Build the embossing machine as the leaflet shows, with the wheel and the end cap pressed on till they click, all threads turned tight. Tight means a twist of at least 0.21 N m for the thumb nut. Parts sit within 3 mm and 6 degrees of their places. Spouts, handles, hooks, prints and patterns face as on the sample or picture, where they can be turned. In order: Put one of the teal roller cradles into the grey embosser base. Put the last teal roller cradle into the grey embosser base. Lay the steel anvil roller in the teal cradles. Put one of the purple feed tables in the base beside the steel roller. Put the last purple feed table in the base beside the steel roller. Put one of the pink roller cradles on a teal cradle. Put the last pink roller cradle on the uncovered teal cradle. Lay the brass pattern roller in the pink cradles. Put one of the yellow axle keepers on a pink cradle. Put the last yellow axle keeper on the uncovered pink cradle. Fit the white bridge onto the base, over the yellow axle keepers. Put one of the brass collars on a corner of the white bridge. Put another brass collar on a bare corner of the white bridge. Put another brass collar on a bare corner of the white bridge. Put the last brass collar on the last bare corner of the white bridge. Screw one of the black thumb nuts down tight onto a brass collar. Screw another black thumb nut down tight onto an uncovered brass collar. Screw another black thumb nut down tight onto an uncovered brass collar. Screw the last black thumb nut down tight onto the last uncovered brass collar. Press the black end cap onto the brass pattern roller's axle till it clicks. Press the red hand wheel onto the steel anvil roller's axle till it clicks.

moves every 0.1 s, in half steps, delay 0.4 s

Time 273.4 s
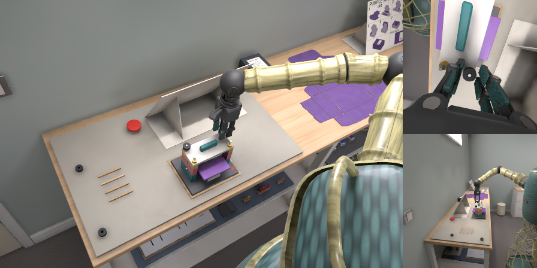C551 R540728443500600499443500582034e654636430

R500500498500398500500e500512502
R500500498500396500500
R500500498500396500500
R500498500500400500500e502504500
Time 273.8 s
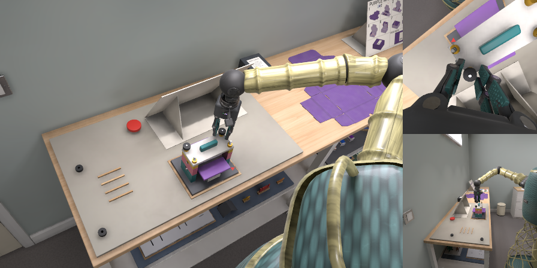C551 R540729443500600500402500519034e655638431

R498498498500408500500
R498500498500422500500
R500500498500454500500
hold
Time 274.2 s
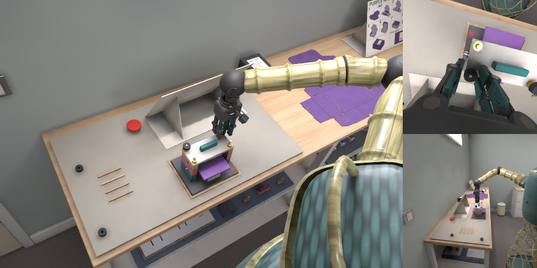C551 R540729443500600500417500444034e655639431

R500498500
hold
R498498498500504500480
R498500498500516500500e498508502
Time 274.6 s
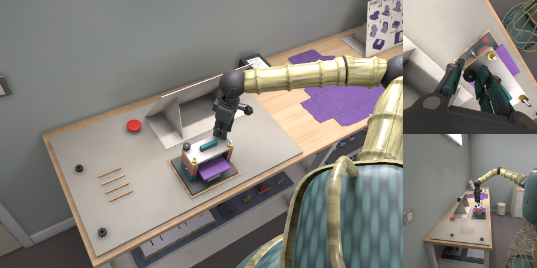C551 R540729442500600500459500409034e655639431

R500500498500536500500
R500500500500566500500
R500500500500590500500
R500500500500602500500e502494498
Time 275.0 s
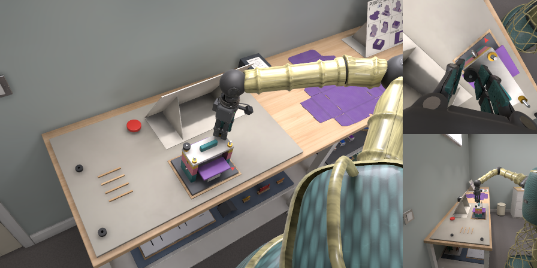C551 R540729443500600500459500409032e655639431

R500500500500604500500
R500500500500602500500e500498500
R500500500500602500500
R500500500500604500500e500494498
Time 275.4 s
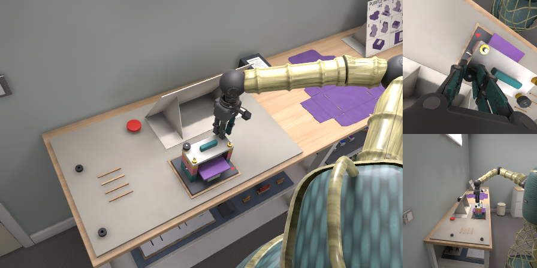C551 R539729442500600500423500436023e655639431

R500500500500604500500
R500500500500604500500e500494498
R500500500500602500500
R500500500500602500500e498496500
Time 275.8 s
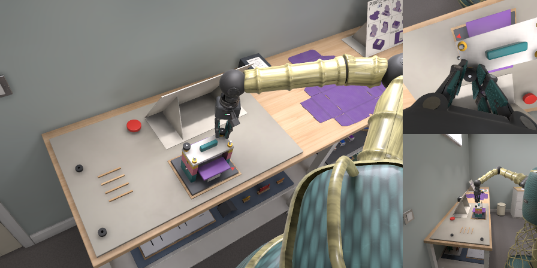C551 R539729442500600500400500509023e655638431

R500500500500604500500
R500500500500604500500e496498500
R500500500500604500500
R500500500500602500500
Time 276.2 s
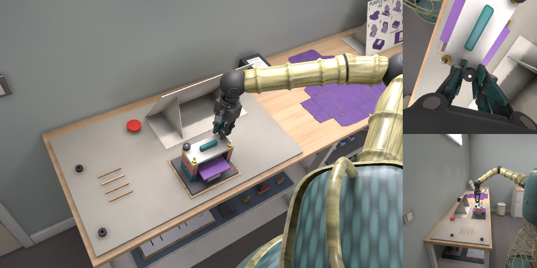C551 R539729442500600500436500577023e654636430

R500500500500602500500e496492498
R500500500500604500500
R500500500500604500500e496490498
R500500500500602500500e496496500
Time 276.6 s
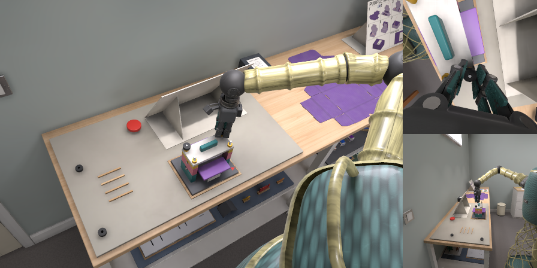C551 R539729442499600500510500600023e654635430

R500500500500602500500
R500500500500594500500
R500500500500582500500e496492498
R500500500500568500500
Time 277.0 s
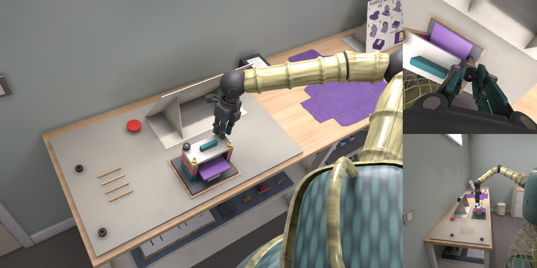C551 R539729442500600500577500564023e653633430

R500500500500556500500
R500500500500540500500e498498500
R500500500500526500500
R500500500500494500500
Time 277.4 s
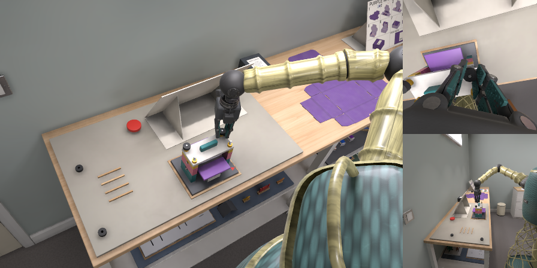C551 R539729442500600500600500499023e652631430

hold
hold
hold
hold
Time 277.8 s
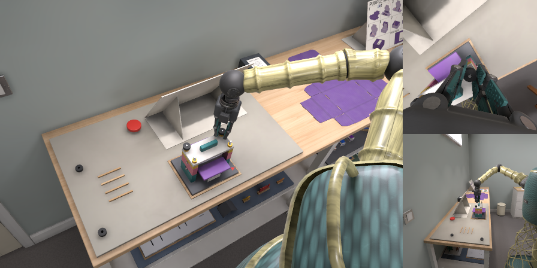C551 R539729442500600500595500469023e652630430

R500500500500496500511
hold
hold
hold
R498496498
